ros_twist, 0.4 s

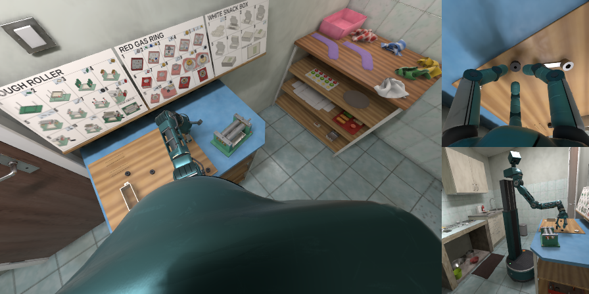R 595 1 60, 0 0 -100, -73 69 0, 32, tips 0 -24 152, 21 12 153, -21 12 153. Base. Camera 91 -22 812, 45 -16 -88, -34 -94 0

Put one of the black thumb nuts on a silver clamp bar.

twist: {linear: {x: -0.001, y: -0.002, z: -0.077}, angular: {x: 0.02, y: -0.01, z: 0.00}}
gripper: {position: 0.032}
thumb: {thumb_x: 0.000, thumb_y: 0.000, thumb_z: 0.000}
index: {index_x: 0.000, index_y: 0.000, index_z: 0.000}
middle: {middle_x: 0.000, middle_y: 0.000, middle_z: 0.000}
cmd_vel: {linear: {x: 0.000, y: 0.000}, angular: {z: 0.000}}
